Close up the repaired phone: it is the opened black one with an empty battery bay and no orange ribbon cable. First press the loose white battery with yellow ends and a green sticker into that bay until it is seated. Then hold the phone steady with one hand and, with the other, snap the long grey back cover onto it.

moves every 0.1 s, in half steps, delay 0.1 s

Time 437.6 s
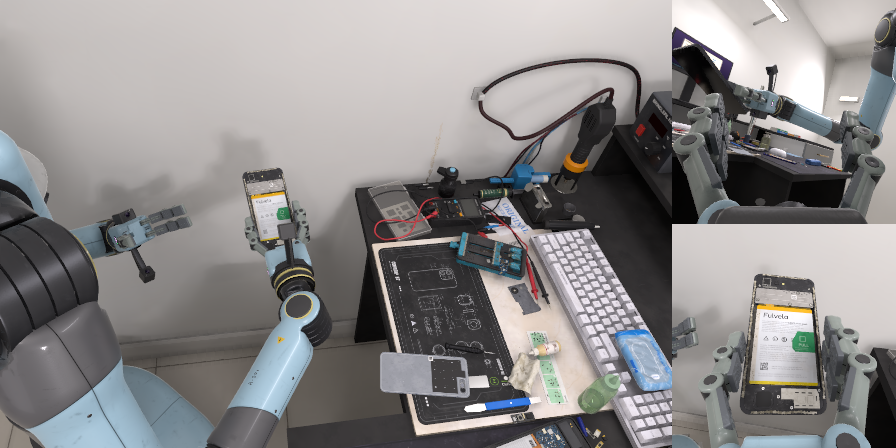C550 R481684404467513593594494534070e463679279 L430696406566435463437478426096e348690376

R400482490482452485500
R403484487478456482500
R401482486475462480500
R401482486475470482500
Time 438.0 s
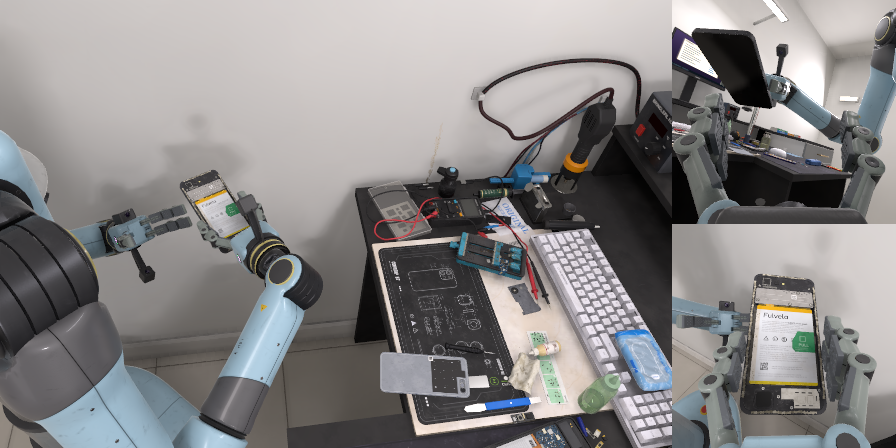C550 R459681402440530574576492565070e458684290 L430696406566435463437478426096e348690376

R414490492478480484500
R431500501482488487500
R450512510
R465518517496498499500
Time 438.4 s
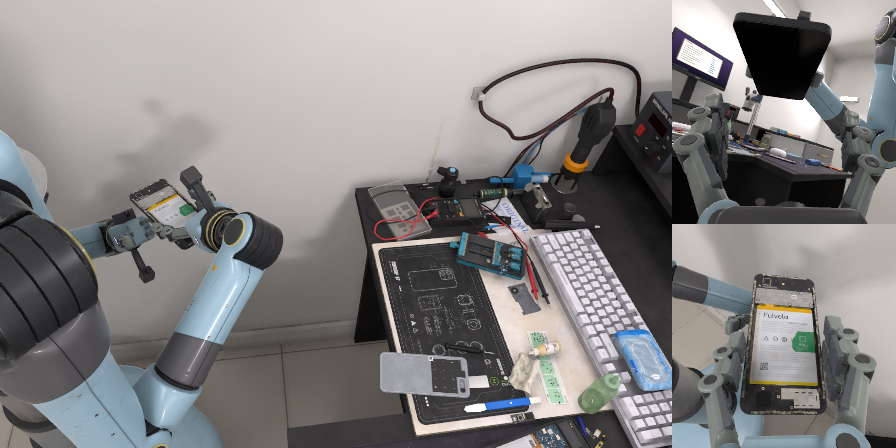C550 R441680400435549558564495576070e438690310 L430696406566435463437478426096e348690376

R482512511 L500500498
hold
hold
hold
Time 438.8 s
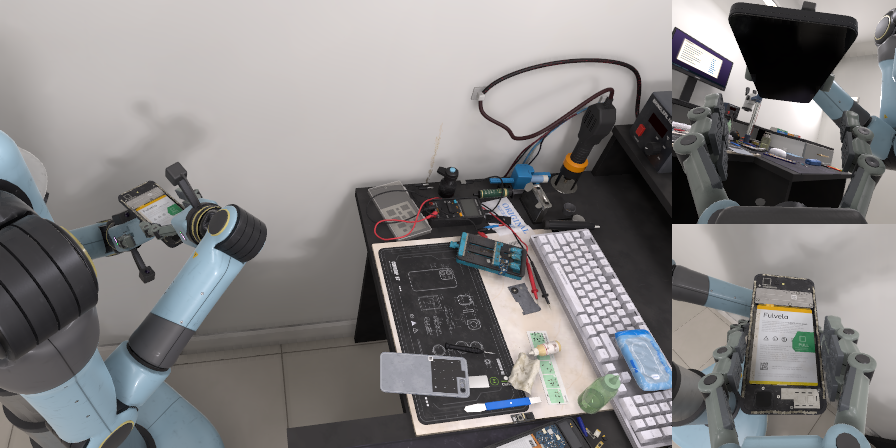C550 R436682403434550557564496577070e427690316 L430696405566435463437478426096e348690376

R496512501
R491524503
R489528502500502502500
R489526502 L500500500500500500490
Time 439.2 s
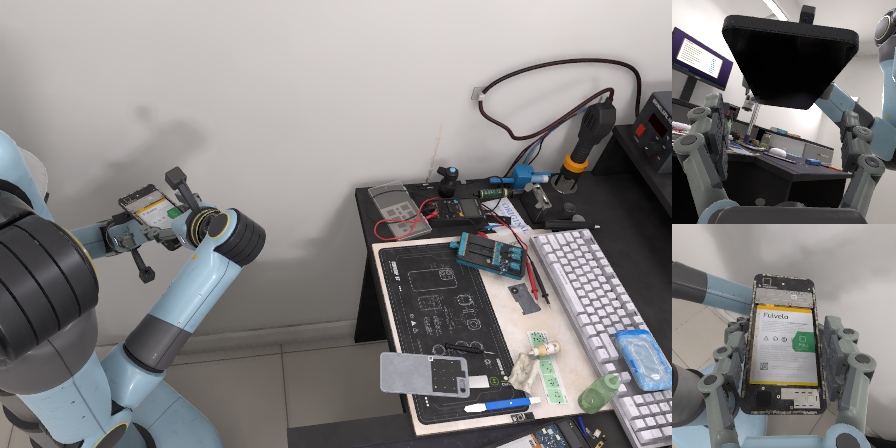C550 R435686403434550557564497577070e425690316 L430696405566435463437478426096e348690376

R492524501
R496518501
R498510500
hold
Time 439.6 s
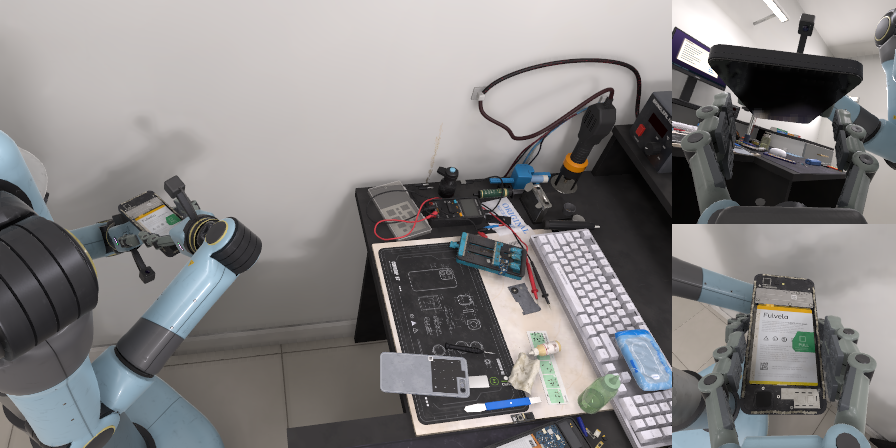C550 R434691404434550557564497577070e422689314 L431696405566435463437478426086e348690376

hold
L498498500500500500470
hold
hold
